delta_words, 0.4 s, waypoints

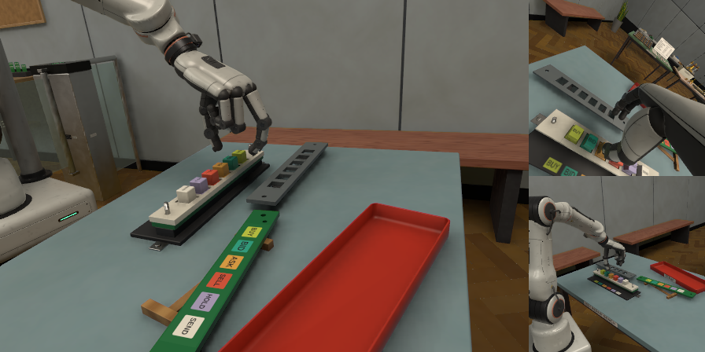R -79 223 754, 1 100 0, 91 -1 -40, 68, tips 21 22 177, 34 111 178, 9 112 178, -14 57 94, -31 56 85. Base. Camera 1182, -3 37 93, 100 9 0

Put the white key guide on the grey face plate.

R left 45 down 31 near 20 tipleft 1t500500500i500500500r500500500l501500500 B500500500
